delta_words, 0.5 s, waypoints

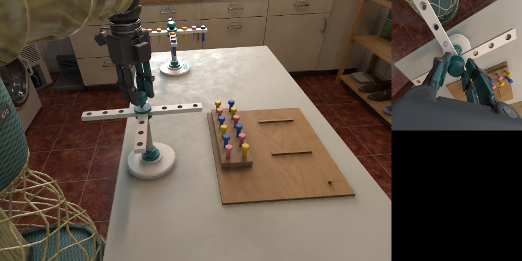R -150 340 590, 0 100 0, 63 -1 78, 34. Base. Camera 573, -2 62 79, 100 2 0

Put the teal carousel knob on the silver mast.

R down 8 away 1 tipnear 1 cw 1 close 10 B501500500
